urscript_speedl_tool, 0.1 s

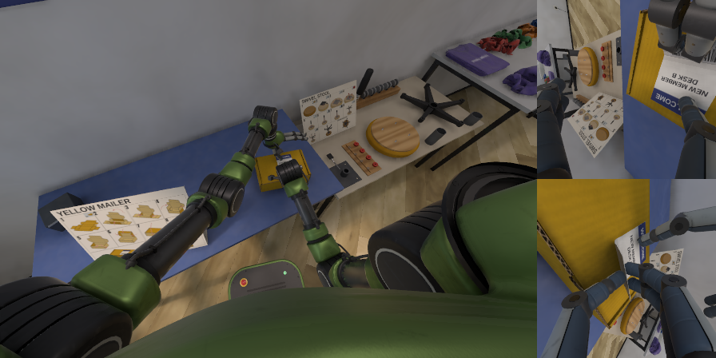R 91 748 475, 7 60 80, -8 -79 60, 0, tips 0 -9 145, 12 5 146, -12 7 147. L 106 702 556, 73 67 13, -64 74 -21, 126, tips 0 77 144, 12 -81 143, -12 -80 143. Base. Camera 852, 0 87 49, 100 0 0

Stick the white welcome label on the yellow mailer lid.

speedl(in_tool([0.000, 0.010, 0.001, 0.00, 0.00, 0.00]), a=5) # right
rq_move(255) # right
set_thumb([0.000, 0.000, 0.000]) # right
set_index([0.000, 0.000, 0.000]) # right
set_middle([0.000, 0.000, 0.000]) # right
speedl(in_tool([0.000, 0.000, 0.000, 0.00, 0.00, 0.00]), a=5) # left
rq_move(0) # left
set_thumb([0.000, 0.010, -0.006]) # left
set_index([0.000, 0.000, 0.000]) # left
set_middle([0.000, 0.000, 0.000]) # left
set_base([0.000, 0.000, 0.00])
